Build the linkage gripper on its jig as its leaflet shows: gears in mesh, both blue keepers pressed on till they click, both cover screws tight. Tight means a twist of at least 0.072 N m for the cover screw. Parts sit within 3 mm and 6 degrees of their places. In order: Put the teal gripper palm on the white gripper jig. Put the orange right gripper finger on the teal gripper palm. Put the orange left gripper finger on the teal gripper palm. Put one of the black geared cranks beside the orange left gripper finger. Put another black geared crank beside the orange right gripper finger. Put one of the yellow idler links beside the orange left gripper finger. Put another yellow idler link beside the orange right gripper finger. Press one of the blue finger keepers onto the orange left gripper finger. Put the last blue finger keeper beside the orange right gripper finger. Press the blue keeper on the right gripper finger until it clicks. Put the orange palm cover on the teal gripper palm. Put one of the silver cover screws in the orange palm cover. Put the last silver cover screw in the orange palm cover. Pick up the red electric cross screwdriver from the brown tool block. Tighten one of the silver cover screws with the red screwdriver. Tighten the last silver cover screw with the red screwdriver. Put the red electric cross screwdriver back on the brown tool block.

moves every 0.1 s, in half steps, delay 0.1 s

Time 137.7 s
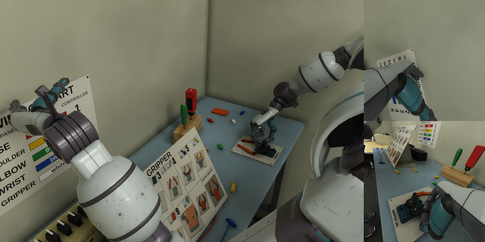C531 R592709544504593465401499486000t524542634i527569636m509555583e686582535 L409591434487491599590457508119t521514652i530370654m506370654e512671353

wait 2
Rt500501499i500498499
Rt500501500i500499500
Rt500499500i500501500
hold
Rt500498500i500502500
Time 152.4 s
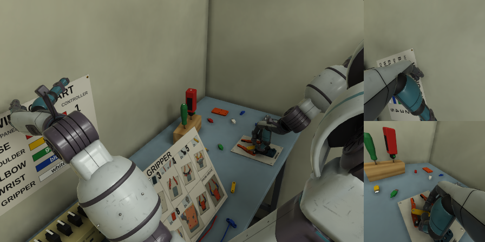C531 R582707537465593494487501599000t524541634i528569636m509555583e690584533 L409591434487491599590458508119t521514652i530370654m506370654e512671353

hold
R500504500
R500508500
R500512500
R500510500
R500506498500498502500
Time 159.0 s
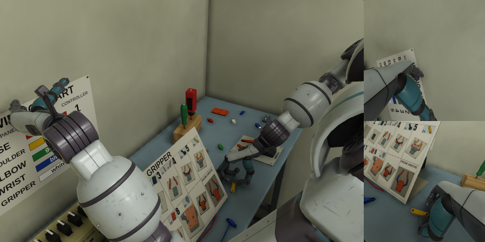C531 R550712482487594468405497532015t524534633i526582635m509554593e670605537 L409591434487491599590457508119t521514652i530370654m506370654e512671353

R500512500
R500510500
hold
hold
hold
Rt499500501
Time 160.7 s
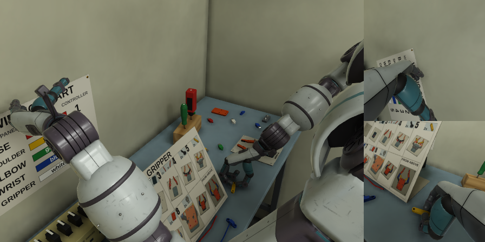C531 R550714482485594469405496532000t524541634i527569636m509554593e670607536 L409591434487491599590458508119t521514652i530370654m506370654e512671353

Rt500502498i500498498m500500499
Rt501504497i501496497m500500496
hold
Rt501506498i501495497m500500496
Ri501494497m500500496
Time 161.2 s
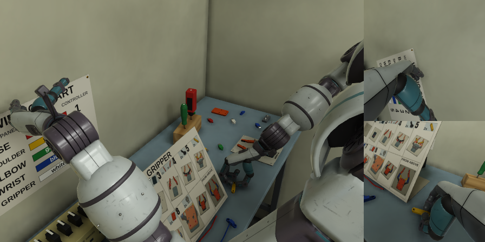C531 R550714482486594469405496532000t524541633i527569635m509554589e670607536 L409591434487491599590457508119t521514652i530370654m506370654e512671353

Rm500500496
Rt500503499i500497498m500500496
R500496500i500497499m500500496
R500492500
R500482500m500500499
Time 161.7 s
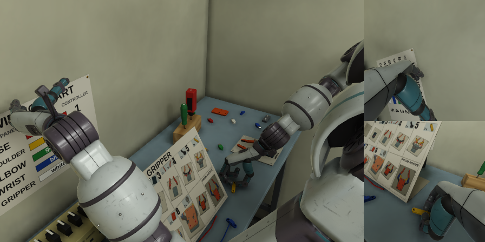C531 R550713482486594469405496532000t524541633i527569636m509555583e670607536 L409591434487491599590457508119t521514652i530370654m506370654e512671353

R501470504m500500501
R509458518500496500500
R517452536498492500500
R530454561498488500500i501497498
R537462577500486500500i501496498m500500499
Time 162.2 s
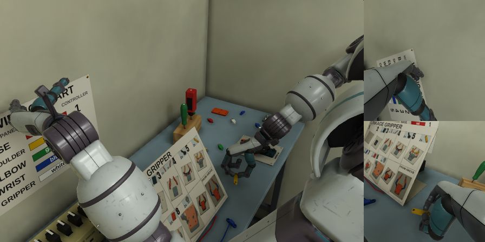C531 R552704486487594468404496528000t524541633i527569636m509555583e674599537 L409591434487491599590458508119t521514652i530370654m506370654e512671353

R534476572500486500500t501504499m500501498
R527486559498488500500t501505499i501495498m500501497
R521492547498490500500i501495497m500501497
R521492547500492500500t501505498i501494497
R522494543500492500500i501494496m500500498
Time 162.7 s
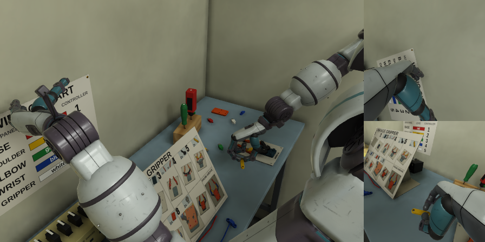C531 R560699502490594467402496518000t524542634i528569636m509556580e681585537 L409591434487491599590457508119t521514652i530370654m506370654e512671353

R522496543500492498500t501506498
R518496540500492500500
R518498542500492500500
R520498541500492500500
R525498548500490498500
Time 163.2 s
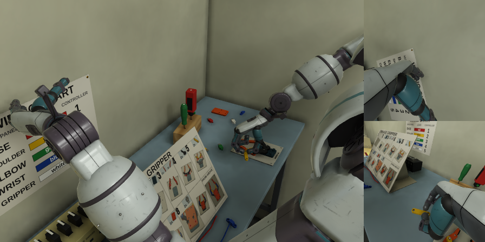C531 R565698512493594466401496511000t524542634i528569636m509556579e685581536 L409591434487491599590458508119t521514652i530370654m506370654e512671353

R530498561500488498500
R536498573500486500500
R542500584500484500500
R545502591500482500500
R545508591498482500500
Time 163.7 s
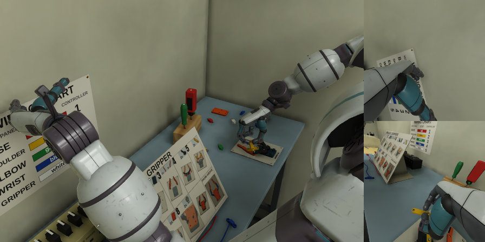C531 R574697530497594466400496499000t524541634i528569635m509556579e688579534 L409591434487491599590458508119t521514652i530370654m506370654e512671353

R540512586498482500500
R535516570500486498500
R526520554500488498500
R518524532
R507522516
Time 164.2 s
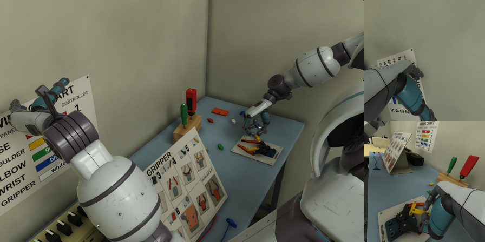C531 R583701548501594465401496486000t524541634i528569635m509556579e685581535 L409591434487491599590457508119t521514652i530370654m506370654e512671353

R503514505
hold
R502502500
hold
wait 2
R498502498502498490500
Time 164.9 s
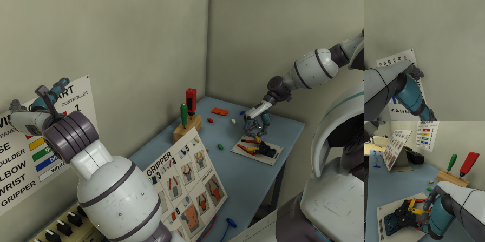C531 R584703549501594465401496486000t524541634i528569635m509556579e683583536 L409591434487491599590457508119t521514652i530370654m506370654e512671353

R496506497502498482500
R495506497502500478500
R496506499502500480500
R498502500501500486500e484496507
R500502500502500490500
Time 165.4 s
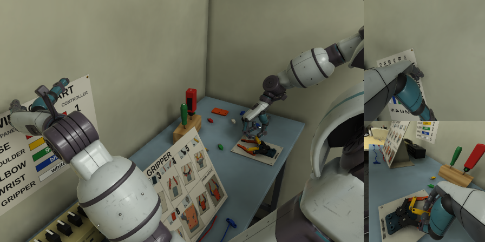C531 R584705549514593466402510486000t524541634i528569635m509556579e681584537 L409591434487491599590457508119t521514652i530370654m506370654e512671353

hold
R500502498
hold
hold
hold
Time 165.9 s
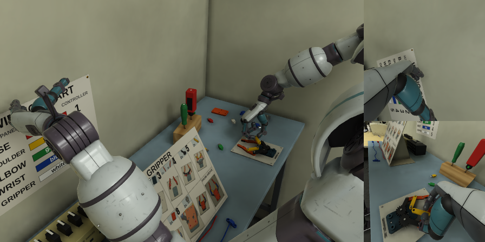C531 R584705549518593467402514486000t524541634i528569635m509556579e679583538 L409591434487491599590457508119t521514652i530370654m506370654e512671353

R500500502496500501500
R500502502493498503500
R500502502493498503500
R500502500496500501500
Rt501506497i500495498
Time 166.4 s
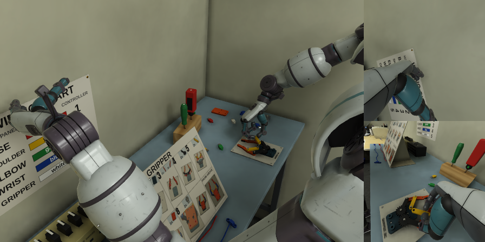C531 R584705549517592464402512484000t524541634i528569635m509556579e678584538 L409591434487491599590457508119t521514652i530370654m506370654e512671353

R500500498498500500500
hold
R500500500
Rt501504498i501496498
Rt501503498i501498498m500500501
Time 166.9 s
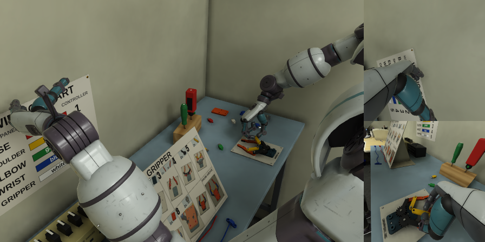C531 R584705549517591463402512485000t524542634i527569636m509556579e678584538 L409591434487491599590457508119t521514652i530370654m506370654e512671353

Rm500499503
Rm500499504
R500500500500500502500i500497499
R502504500496502507500
R504506501493502513500
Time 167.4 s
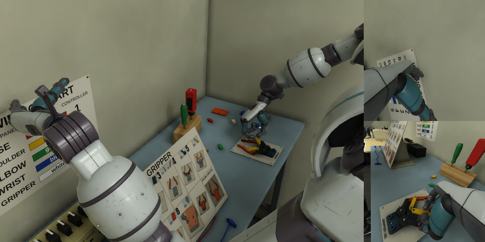C531 R584705549516591462402511485000t525542633i527570636m509555582e678584538 L409591434487491599590457508119t521514652i530370654m506370654e512671353

R504508501m500500501
R500506500
R498506500
hold
R500502500
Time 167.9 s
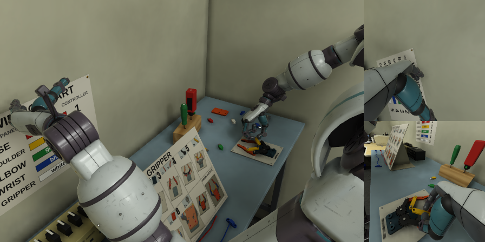C531 R584707549511591460401506485000t525542633i527569636m509555583e678585538 L409591434487491599590458508119t521514652i530370654m506370654e512671353

hold
hold
hold
R500506500
R500512500
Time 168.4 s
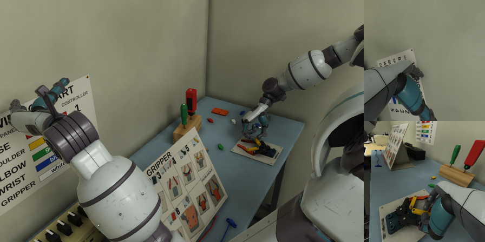C531 R584707549511591460401506485000t525542633i527569636m509555583e678585538 L409591434487491599590458508119t521514652i530370654m506370654e512671353

R500514500
R500510500
R500506500
R500504500
hold
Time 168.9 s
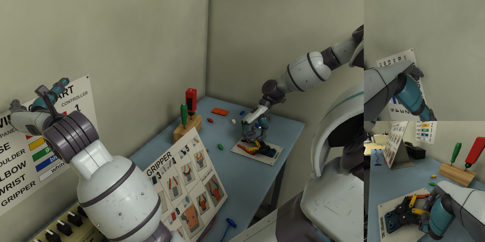C531 R584710549511591460401506485000t525542633i527569636m509555583e677586539 L409591434487491599590457508119t521514652i530370654m506370654e512671353

R500502500
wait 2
Rt500502500
Rt500501500i500499500
Rt500499500i500501500
hold
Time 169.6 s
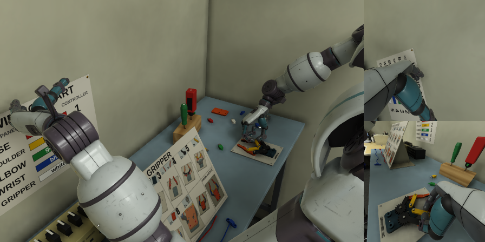C531 R584710549511591460401506485000t525541633i527569636m509555583e676586539 L409591434487491599590457508119t521514652i530370654m506370654e512671353

Rt500498500i500502500
hold
Rt500497500i499503500
hold
Ri500502500
hold
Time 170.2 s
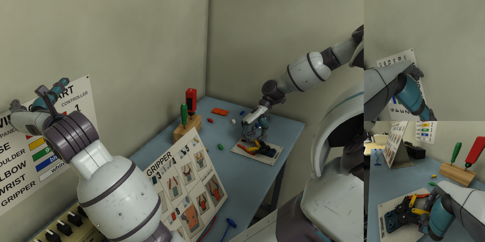C531 R584710549511591460401506485005t524539633i527573636m509555583e676586539 L409591434487491599590457508119t521514652i530370654m506370654e512671353

Rt500498500
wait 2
R500496500t501499501
R502492500
R502484500
R500478500t500502500i500502500m500500504
R500472500t499503500m500500506
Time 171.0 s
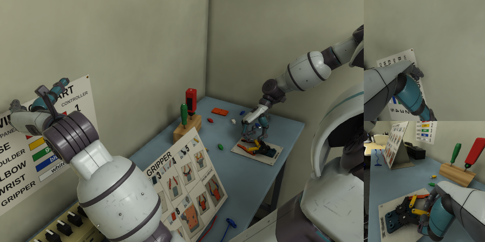C531 R584708549511591460401506485007t525537634i527573636m509555583e677586538 L409591434487491599590457508119t521514652i530370654m506370654e512671353

R500474500t499504499m500500507
R500482500t499503500m500500505
Ri500500499
Rt500501500m500500502
hold
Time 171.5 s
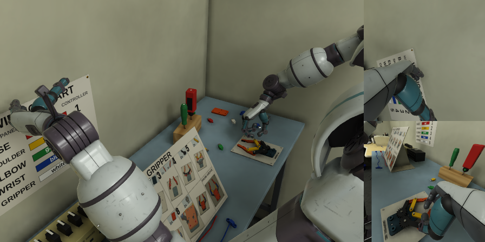C531 R584703549511591460401506485004t524541633i527575635m509554592e680584538 L409591434487491599590457508119t521514652i530370654m506370654e512671353

R500498498t500498500i499502500
R497488493t500495500i499506500
R493480484500498502500t500493500i499507500
R483476462500496502500
R478480440502494502500
R467484420502490502500
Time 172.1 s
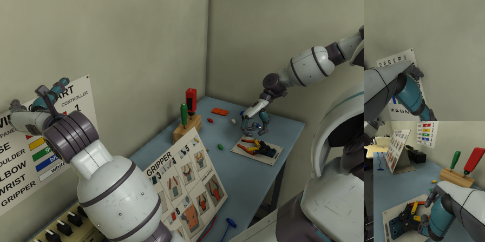C531 R583700545511591460401505484013t524535633i526582635m509554593e681582537 L409591434487491599590458508119t521514652i530370654m506370654e512671353

R462490406502490502500
R458492397500488502500
R458494395499488504500
R458494397501488504500e476506509
R460496396501490504500
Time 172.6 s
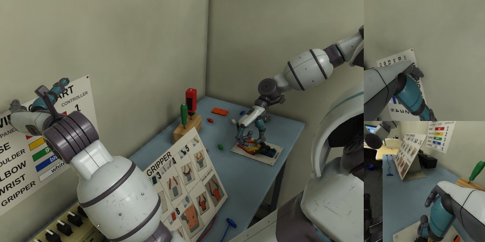C531 R574697522513592462403503475014t524534633i526582635m509554593e680583537 L409591434487491599590457508119t521514652i530370654m506370654e512671353

R458496397501490504500
R461500394499488504500
R458500395499488504500
R458502395499488504500
R458502397502488502500e440520516
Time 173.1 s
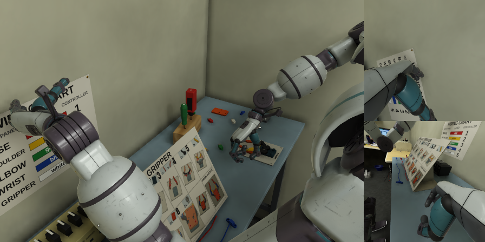C531 R563697495514592464406501465014t524534633i526583635m509554593e672587540 L409591434487491599590457508119t521514652i530370654m506370654e512671353

R460504396502488502500e431518517
R458502395501490504500e428522514
R460506396499490504500e424528511
R460508396499488504500e416532509
R460508398499488504500e413534505
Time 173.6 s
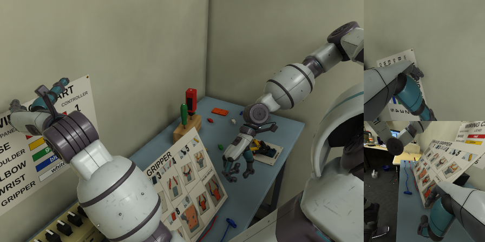C531 R553698469515593467410499456014t524534633i526583635m509554593e654593544 L409591434487491599590457508119t521514652i530370654m506370654e512671353

R461510400501490504500e414538501
R466514409501490504500e421540496
R473520423499492504500e432540492
R478518440499494504500
R485520462
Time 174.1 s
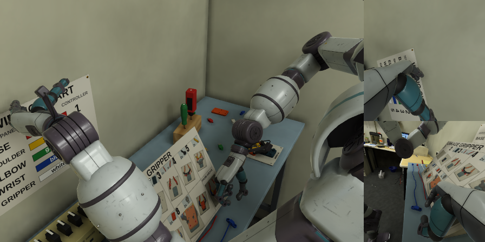C531 R544702445516594469415497448014t524534633i526583635m509554593e633602544 L409591434487491599590457508119t521514652i530370654m506370654e512671353

R494522480500498500500
R497512493
hold
R500500500500500502500
hold
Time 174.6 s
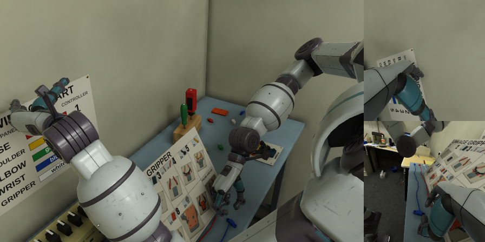C531 R542705440516594469416497446014t524534633i526583635m509554593e628607542 L409591434487491599590458508119t521514652i530370654m506370654e512671353

hold
hold
R499508494
R497514487
R496522481
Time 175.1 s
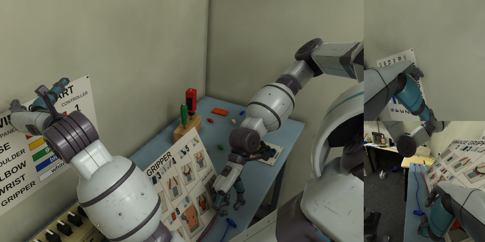C531 R542706439516594469416496446014t524534633i526583635m509554593e628607542 L409591434487491599590458508119t521514652i530370654m506370654e512671353

R494524480
R500526482
R505524485
R506520491500500500500
R503516496
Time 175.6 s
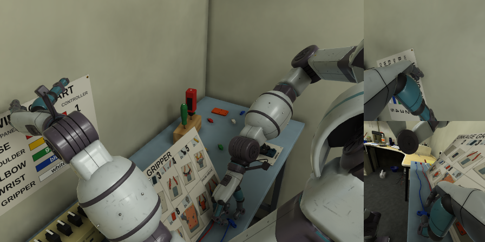C531 R541712435516594469416496446014t524534633i526583635m509554593e625613540 L409591434487491599590457508119t521514652i530370654m506370654e512671353

R500512500
R500510502
hold
hold
hold
R500506500
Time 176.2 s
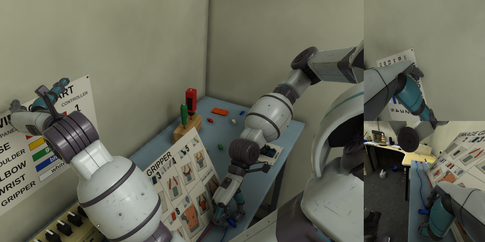C531 R541714435516594469416496446014t525534633i526583635m509554593e625614539 L409591434487491599590457508119t521514652i530370654m506370654e512671353

R500508500t499499501
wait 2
R500502500t499503501i500497500
R500498500t499504501i500495500
R500496500
R500498500t500503500i501495500
R500500500500500500500i501495500
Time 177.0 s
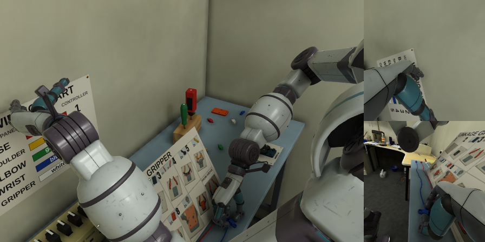C531 R541714435516594469416497446009t524537633i526578635m509554593e625614539 L409591434487491599590457508119t521514652i530370654m506370654e512671353

Ri501495500
R500500500t500502500i500495500
Rt500503500i500495500
Rt500504500i501495500
Rt500501500i500498500
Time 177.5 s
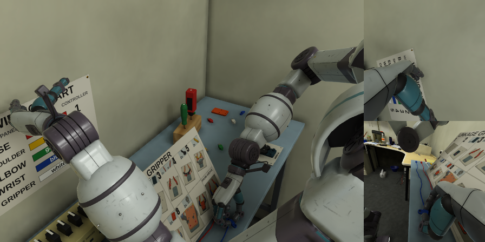C531 R541714435516594469416497446002t524540633i527571635m509554593e625614539 L409591434487491599590458508119t521514652i530370654m506370654e512671353

Rt500501499i500499499
Rt500503498i500497498m500500497
Rt501505497i501495497m500499496
hold
Rt501506498i501494497m500500496
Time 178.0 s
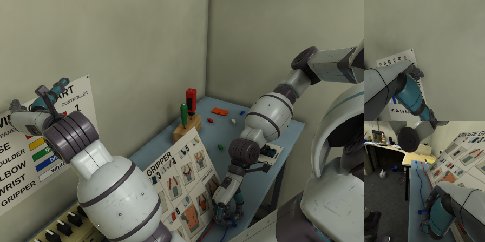C531 R542714435516594469416497446000t524541633i527570635m509554590e625614539 L409591434487491599590457508119t521514652i530370654m506370654e512671353

Rm500500496
Rm500500496
R500496500m500500496
R500492500
R500480502m500500496
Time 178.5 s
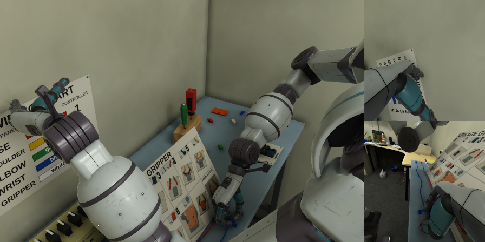C531 R542714435516594469416497446000t524542633i527570635m509554584e625614540 L409591434487491599590457508119t521514652i530370654m506370654e512671353

R503470505
R508458522m500501497
R516454542500498500500e525444519
R523456568500496500500
R531466588
